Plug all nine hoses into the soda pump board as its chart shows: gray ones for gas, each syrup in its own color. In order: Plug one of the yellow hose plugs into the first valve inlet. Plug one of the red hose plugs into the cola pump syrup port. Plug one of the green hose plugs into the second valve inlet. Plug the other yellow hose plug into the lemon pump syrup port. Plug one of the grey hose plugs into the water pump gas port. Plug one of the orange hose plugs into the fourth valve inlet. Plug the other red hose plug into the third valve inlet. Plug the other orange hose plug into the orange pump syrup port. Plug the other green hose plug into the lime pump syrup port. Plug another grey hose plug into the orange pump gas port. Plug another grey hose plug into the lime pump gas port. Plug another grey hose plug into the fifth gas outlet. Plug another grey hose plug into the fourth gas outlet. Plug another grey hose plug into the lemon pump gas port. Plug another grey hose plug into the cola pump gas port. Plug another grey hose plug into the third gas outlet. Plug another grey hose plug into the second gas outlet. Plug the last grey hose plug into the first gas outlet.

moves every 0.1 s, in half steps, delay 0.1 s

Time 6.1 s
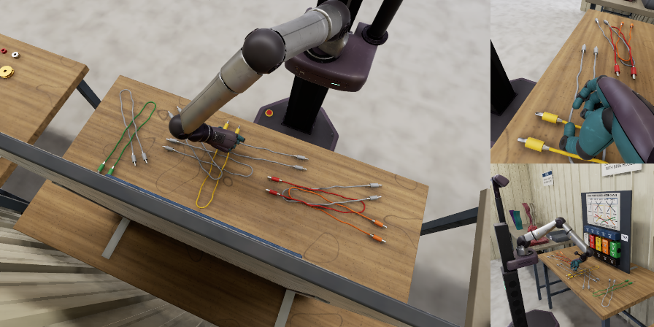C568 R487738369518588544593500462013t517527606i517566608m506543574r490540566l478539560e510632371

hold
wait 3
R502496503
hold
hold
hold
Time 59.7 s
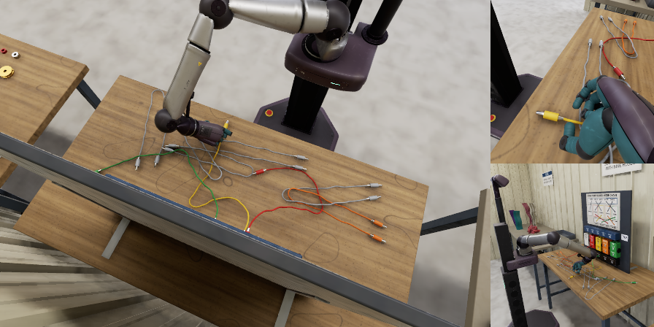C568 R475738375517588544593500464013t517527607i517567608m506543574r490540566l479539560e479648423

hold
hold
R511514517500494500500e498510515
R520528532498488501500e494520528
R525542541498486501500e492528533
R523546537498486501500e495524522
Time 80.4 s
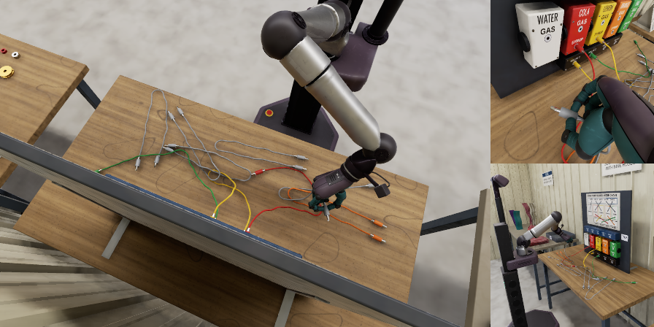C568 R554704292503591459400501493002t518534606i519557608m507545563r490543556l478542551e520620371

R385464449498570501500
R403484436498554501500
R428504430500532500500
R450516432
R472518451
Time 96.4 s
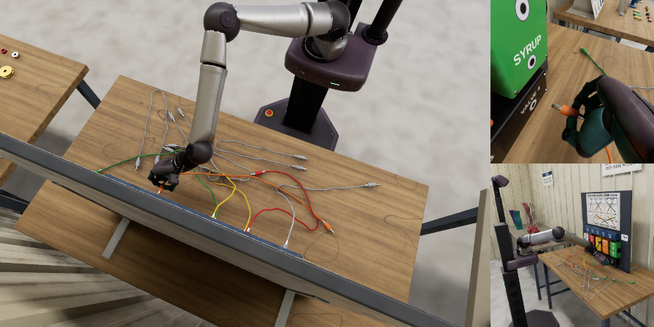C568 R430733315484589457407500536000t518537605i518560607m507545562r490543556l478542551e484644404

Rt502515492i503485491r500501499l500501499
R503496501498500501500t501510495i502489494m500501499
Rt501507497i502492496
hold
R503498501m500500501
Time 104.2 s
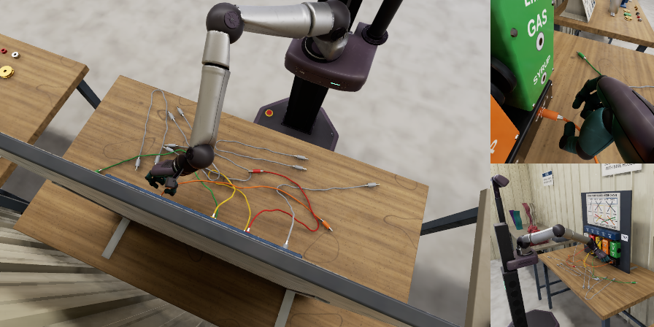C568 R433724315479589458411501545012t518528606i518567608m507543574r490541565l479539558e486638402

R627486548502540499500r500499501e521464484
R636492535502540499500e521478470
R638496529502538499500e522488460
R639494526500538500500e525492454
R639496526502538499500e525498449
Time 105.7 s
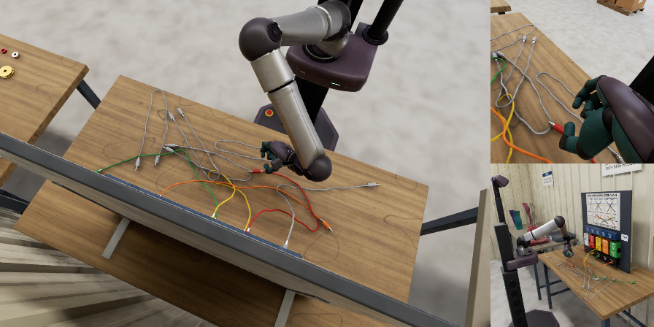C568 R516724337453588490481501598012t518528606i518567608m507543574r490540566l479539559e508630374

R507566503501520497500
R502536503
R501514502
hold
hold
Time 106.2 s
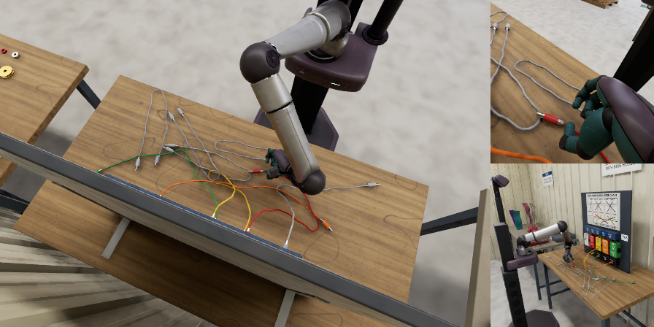C568 R518738338453588498496500600012t518528606i518567608m507543574r490540566l479539559e508640369

hold
hold
hold
R498498501
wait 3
R483514503
R466530502
R456544502499500503500
R461550501
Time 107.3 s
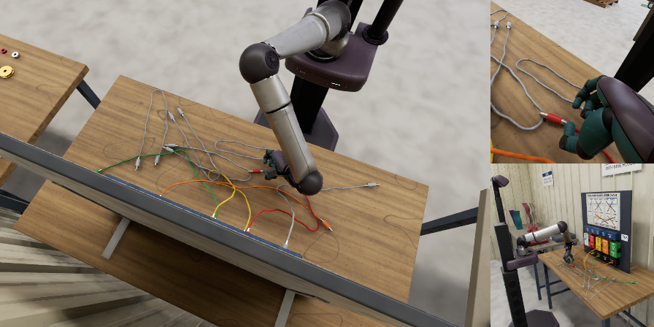C568 R516740338453588498496500600012t518528606i518567608m507543574r490540566l479539559e507641369

R475546502
R488538503500498500500
R497522502
hold
R501502502
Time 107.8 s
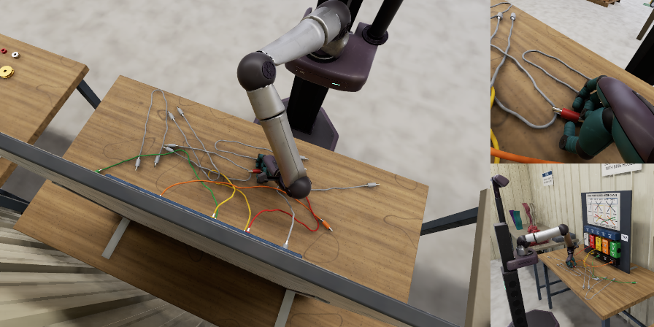C568 R510749338453588498495500600012t518528606i518567608m507543574r490540566l479539559e507647368

Rt500505500i500495500
hold
Ri500495500
Ri501495500
Ri501495500
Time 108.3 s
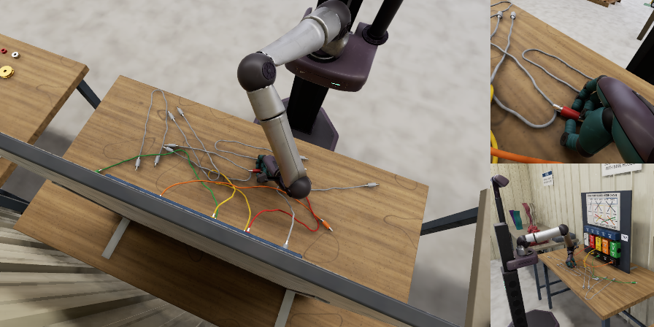C568 R510750338453588498495500600006t518532606i518562608m507543574r490540566l479539559e507648368

Rt500501500i500497500
Rt500500499i500498498
Rt501505497i501495496m500500498r500501498l500501498
Rt501509496i502491495m500500497r500500497l501500497
Rt501506497i501495497m500500497
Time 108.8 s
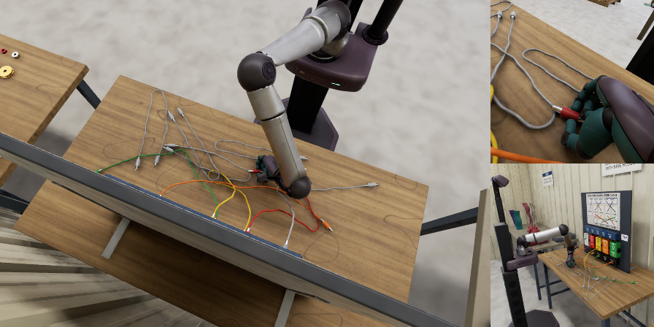C568 R510750338453588498495500600004t518532606i518559607m507543573r490540566l479539559e507648368

Rt500502499i500498499m500500497r500500497l501501497
Rm500500497r500500497l501501498
Rt500501499m500500497l500500498
Rm500500497r500500497l500500498
Rt500503499i501494499m500500497l500500498
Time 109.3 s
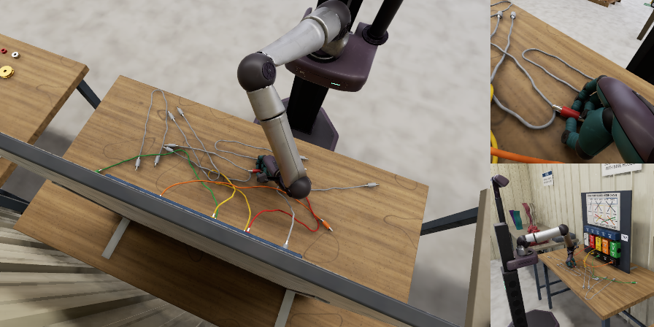C568 R510750338453588498495500600003t518534605i518560607m507544568r490540561l479540555e507648368

hold
R501496502t500504499i501493498m500500497r500501498l500501498
R501478502t501508496i502491495m500501498
R499454503500498500500m500501498
R499424503500486500500t501510496i502490495r500501499l500501499
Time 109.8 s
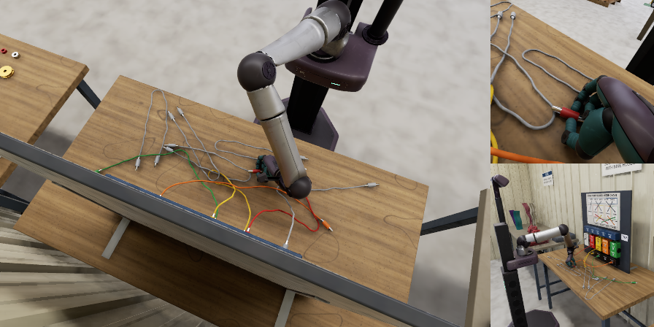C568 R510749338453588498495500600002t518534606i518558608m507544564r490541558l478541552e507647368

R497404502500472500500m500501499e497426533
R482390497500454500500
R459390491500440500500r499501499
R423414475500432500500
R394448463502430499500
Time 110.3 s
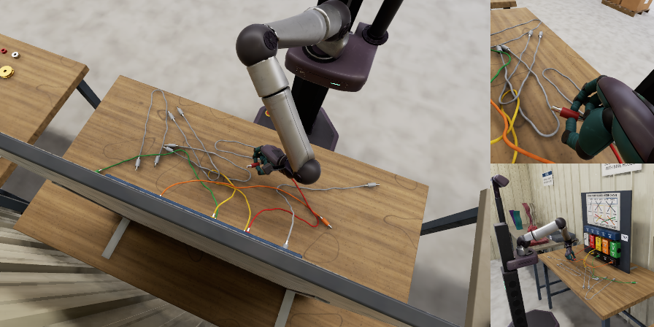C568 R507728336455588486470500595003t518534606i519558608m507545563r490542557l478542551e506630376

R373478455502432499500
R366492452500434500500t501512494i502488493r500501499
R364496453500436500500t502514493i503486492
R364502453500436500500t502516491i503484490e460504560
R369518452500436500500t502518490i504483489e456522554
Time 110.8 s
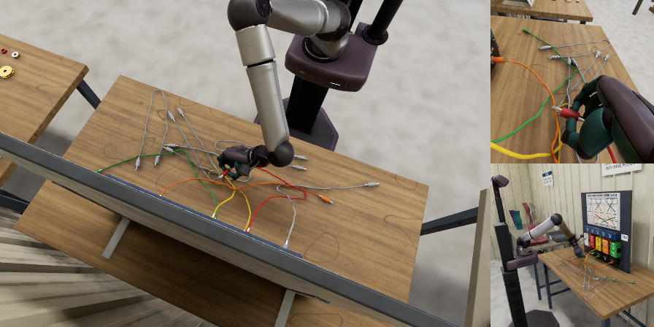C568 R481722326469589466427500568002t518534606i518558608m507545563r490543556l478542551e501621391

R378536452498440501500t502520488i504481487
R402550441498454501500t503520488
R426552431498470501500
R452546427
R468534438
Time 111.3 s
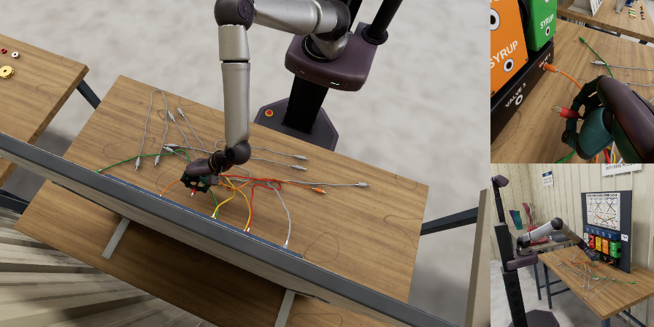C568 R457729313485589458406500534002t518535605i519557608m507545563r490543556l478542551e493629396

R484520460
hold
Rt502516491i503484489m500500499
Rt501512495i502487493m500500498r500501499l500501499
Rt501509496i502490494m500500499
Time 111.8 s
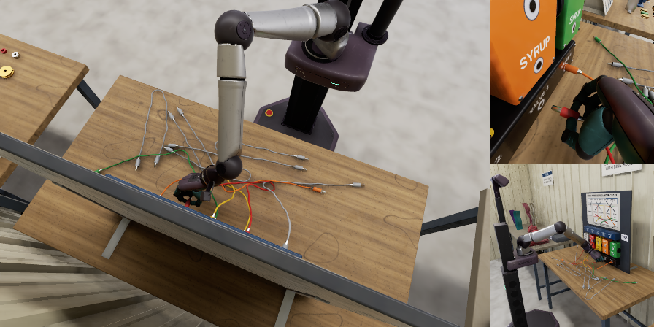C568 R453734304485589457405500532002t518535606i519558608m507545563r490543556l478542551e492636391

Ri502490495
Ri501490494
hold
R502498499
hold
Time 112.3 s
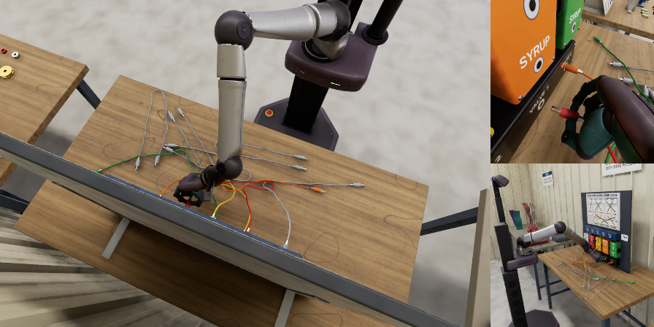C568 R453734304485589457405500532003t518534606i519558608m507545562r490544555l478543550e492636390

hold
hold
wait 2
R501500494502506499500m500500501r500499501l501499501
R500500488506512499500
R499498484510510496500
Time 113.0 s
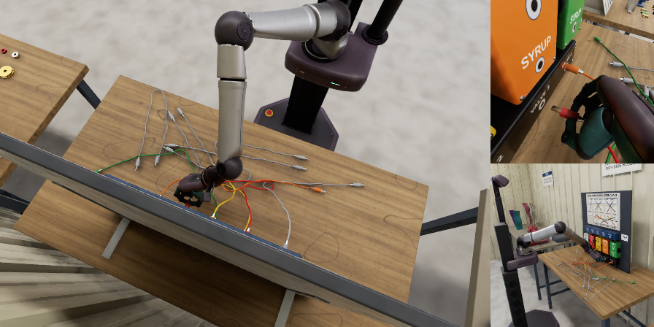C568 R453734303485589457405500533003t518534606i519558608m507545562r490544555l478543550e493637390

R498496485510506496500
R498496489
R496498490
R497498492
R497498492
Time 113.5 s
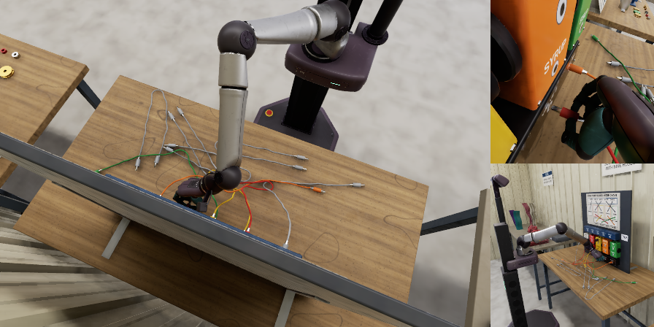C568 R452734300485592463407500537003t518534606i519558608m507545563r490543556l478542551e494640385

hold
Rt502511495i502489494
Rt502513493i502487492
Rt503515492i503486491
Rt503517490i502483489
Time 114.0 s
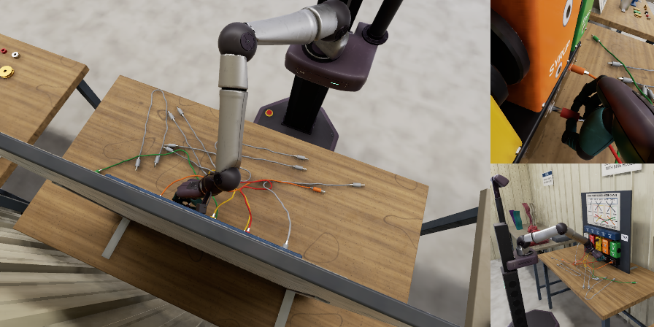C568 R452734300485592463407500537003t517534606i520558608m507545563r490543556l478542551e495640385

Rt504519489i499482487
Rt505521488i502481487
hold
hold
hold
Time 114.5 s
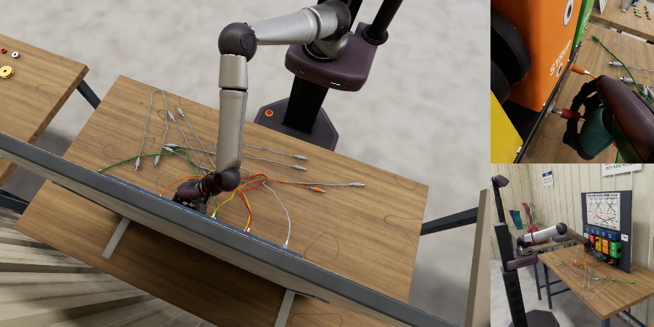C568 R452734299485592463407500537002t516534606i519557607m507545563r490543556l478542551e495640385

R500498504
R504498510
R506498513
R507496515t505517491i503484491r500501499
Rt504512494i501488494m500500499l500501499
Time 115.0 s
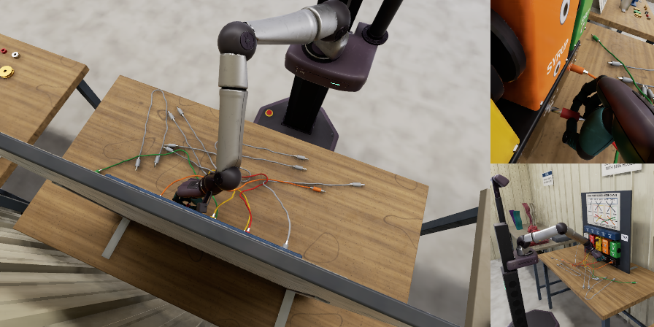C568 R452734300485592463407500537002t517534606i519557607m507545563r490543556l478542551e494640385

Rt503509495i501491495
Rt502510495i502491495
Rl500500501
hold
R501500502500498500500
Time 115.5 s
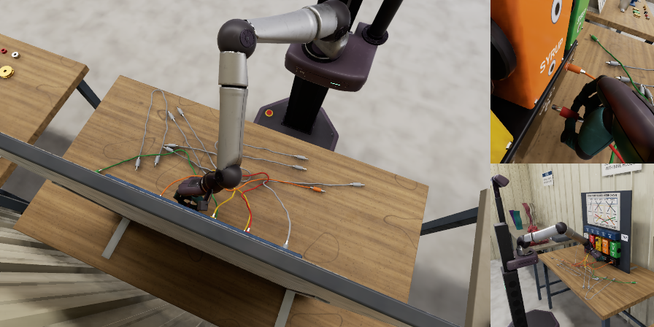C568 R453734301485592463407500537003t519534606i519558608m507545562r490544555l478543550e494639386

R498500501500494500500
R496502498502488499500
R495502496
R496500493500494500500
R497498492
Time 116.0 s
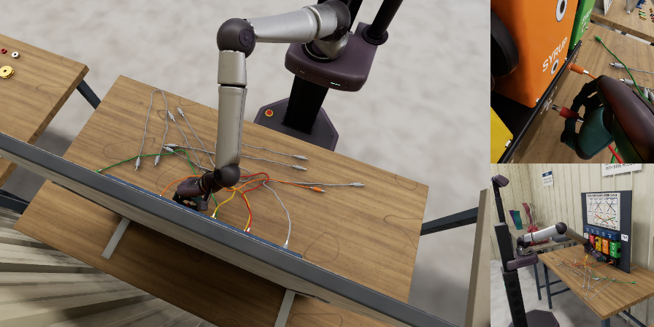C568 R452734301487592463405500532003t519534606i519558608m507545562r490544555l478543551e494639387

R497498492
R500498496
Ri502490494m500500501l501499500
Rt502513494i502488493
Rt502515492i502486491
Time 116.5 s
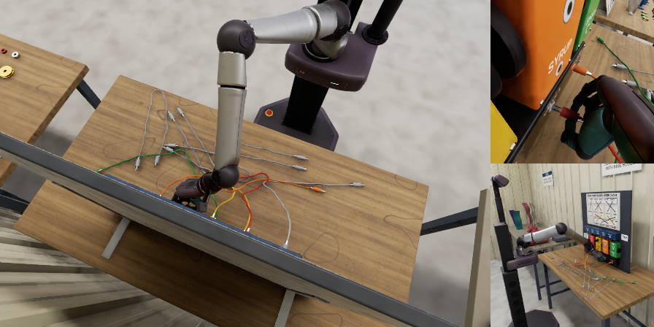C568 R452734300487592462405500532003t519534606i519558608m507545562r490544555l478542551e494640386

Rt503517491i503484490
Rt503520488i504482487
R503496501t503521488i503480487
R504496507i504481487
R507496512t503520488
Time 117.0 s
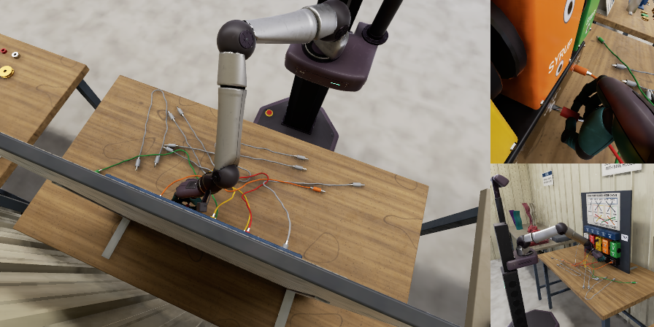C568 R452734300487592462405500532002t519534606i518557608m507545563r490544555l478542551e494640386

R508496514t502516491i503484490
R505496511t502512494i502488493m500500499l500501499
Rt501509496i501490495
hold
hold
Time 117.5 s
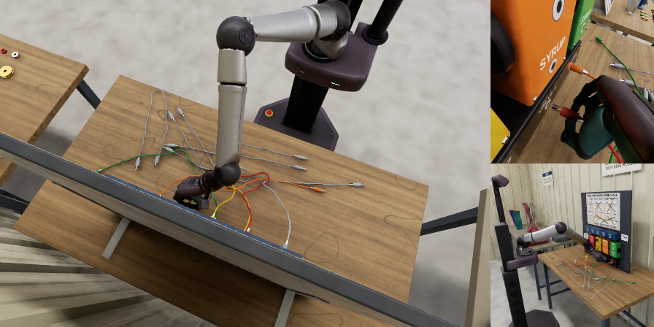C568 R453734302487592462405500532002t519534606i518558608m507545562r490544555l478542550e494638387

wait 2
R503494498500498500500
R501492494m500500501l501499501
R501492490
R499496491
R497498492
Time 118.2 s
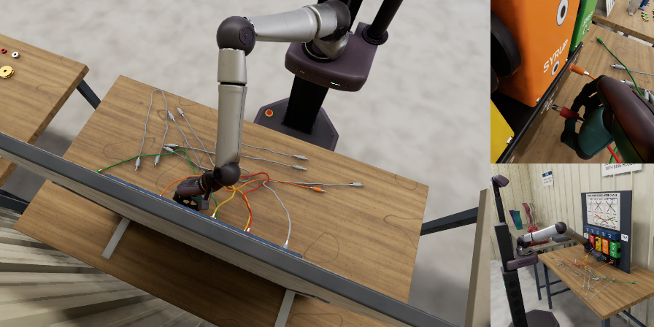C568 R453733301488592462405500531003t519534606i518558608m507545562r490544555l478542550e494638387

R496498493
hold
hold
hold
R500500500
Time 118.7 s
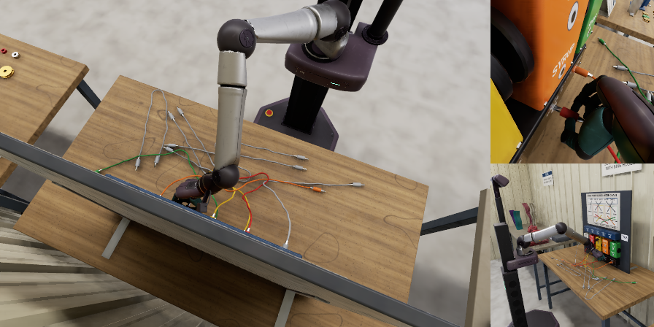C568 R452733299488592462405500531003t519534606i518558608m507545563r490544555l478542551e494639386

R499500498
R500498496497500502500
R497496492492500503500
R498494489489498505500t500511495i502489494e496506505
R496494486488498503500t501513493i503487492
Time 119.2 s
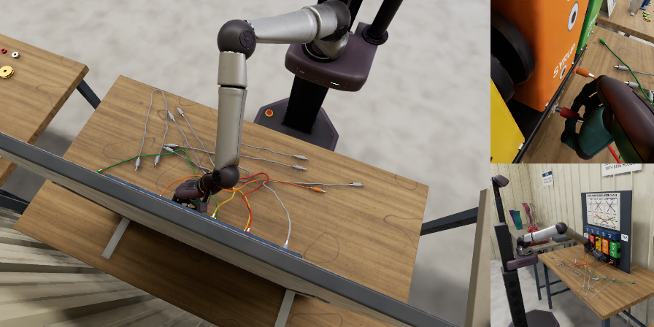C568 R451733298487591460405500531003t519534606i518558608m507545563r490544555l478542551e494639386

R498494485490500504500t501515492i503485491
R498494482t502517491i504483489
R497492480t503519489i504482487
R496494479t504520488i505480485
hold
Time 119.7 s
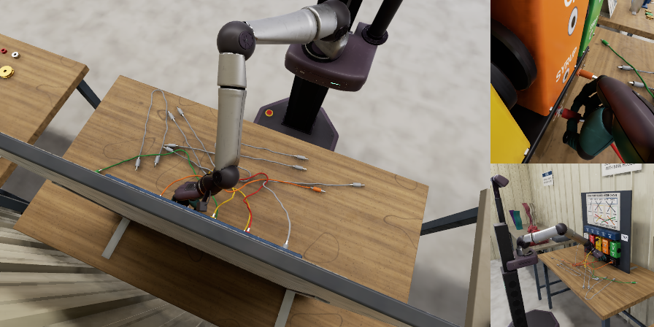C568 R450733296485588456405500531002t516534606i518558608m507545563r490544555l478542551e494641386

Ri505480486
Rt505520488
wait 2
R503496498
R504498502
R504498507
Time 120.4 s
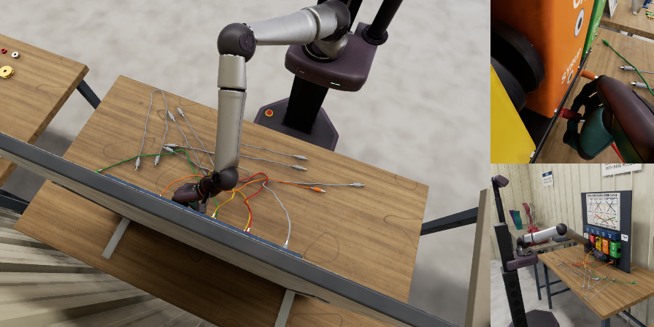C568 R450733295485588455405500531002t516535606i518558609m507545563r490544555l478542551e494641385

R504498507
R504498507
hold
hold
R501498502
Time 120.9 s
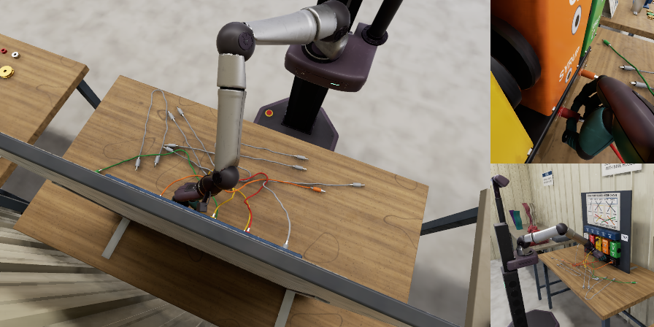C568 R450733295485588455405500531002t518535606i518558609m507545563r490544555l478542551e494641386

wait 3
R501498502
hold
hold
Rt502520488i505480485
Rt502519489i505480486
Rt501509495i502490494
Rt501500500i500499500
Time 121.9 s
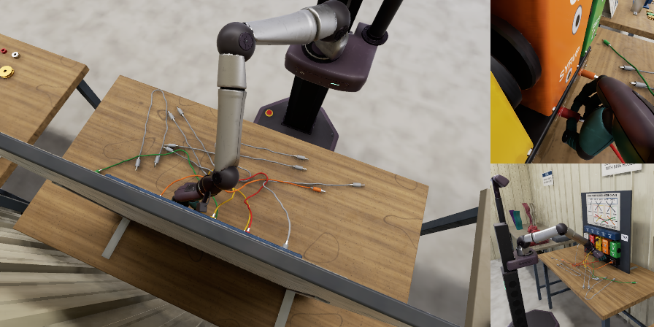C568 R450733295485588455405500531002t517535606i518558609m507545563r490544555l478542551e494641386

Rt501497500i500502500
Rt500495500i499504500
Rt500492501i499509499m500499503r500498502l500499502
Rt499492501m500498507r500499504l500499503
Rt500497500i500505499m500498507r500498507l501498506
Rt500501499i500501499m500499507r500498506l501498505
